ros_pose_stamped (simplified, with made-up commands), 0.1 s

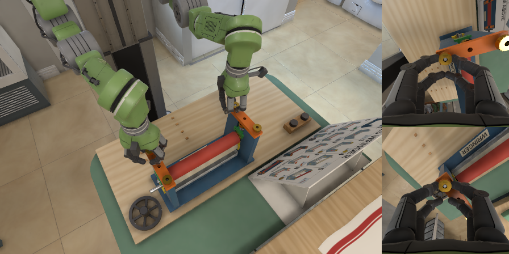R 539 -147 230, 0 1 -100, 58 81 0, 20, tips 18 -18 147, 18 18 147, -18 13 145, -18 -13 145. L 517 146 229, 0 0 -100, 95 -31 0, 19, tips 19 17 146, 18 -18 146, -18 -7 142, -18 7 142. Base. Camera 851 -181 800, -48 26 -83, 51 86 -3
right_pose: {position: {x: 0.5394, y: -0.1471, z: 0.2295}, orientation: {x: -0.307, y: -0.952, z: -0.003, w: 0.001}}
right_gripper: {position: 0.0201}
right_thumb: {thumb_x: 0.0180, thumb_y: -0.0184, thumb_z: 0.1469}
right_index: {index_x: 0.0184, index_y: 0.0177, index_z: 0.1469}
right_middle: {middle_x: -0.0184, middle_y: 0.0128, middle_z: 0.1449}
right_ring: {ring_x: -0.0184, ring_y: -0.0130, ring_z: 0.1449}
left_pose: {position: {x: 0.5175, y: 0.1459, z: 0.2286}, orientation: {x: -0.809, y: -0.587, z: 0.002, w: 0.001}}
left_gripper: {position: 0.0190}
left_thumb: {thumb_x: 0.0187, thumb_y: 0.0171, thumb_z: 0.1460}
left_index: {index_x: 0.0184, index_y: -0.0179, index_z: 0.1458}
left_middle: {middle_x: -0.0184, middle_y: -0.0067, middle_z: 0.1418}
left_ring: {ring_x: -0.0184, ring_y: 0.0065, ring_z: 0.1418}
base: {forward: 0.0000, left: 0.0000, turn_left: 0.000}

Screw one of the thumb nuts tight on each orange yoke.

right_pose: {position: {x: 0.5346, y: -0.1520, z: 0.2298}, orientation: {x: -0.491, y: -0.871, z: -0.001, w: 0.002}}
right_gripper: {position: 0.0052}
right_thumb: {thumb_x: 0.0185, thumb_y: -0.0115, thumb_z: 0.1444}
right_index: {index_x: 0.0174, index_y: 0.0099, index_z: 0.1444}
right_middle: {middle_x: -0.0184, middle_y: 0.0107, middle_z: 0.1440}
right_ring: {ring_x: -0.0184, ring_y: -0.0111, ring_z: 0.1441}
left_pose: {position: {x: 0.5103, y: 0.1515, z: 0.2291}, orientation: {x: -0.932, y: -0.362, z: 0.001, w: 0.002}}
left_gripper: {position: 0.0038}
left_thumb: {thumb_x: 0.0181, thumb_y: 0.0051, thumb_z: 0.1420}
left_index: {index_x: 0.0184, index_y: 0.0000, index_z: 0.1398}
left_middle: {middle_x: -0.0184, middle_y: -0.0020, middle_z: 0.1402}
left_ring: {ring_x: -0.0184, ring_y: 0.0018, ring_z: 0.1402}
base: {forward: 0.0001, left: 0.0001, turn_left: 0.000}
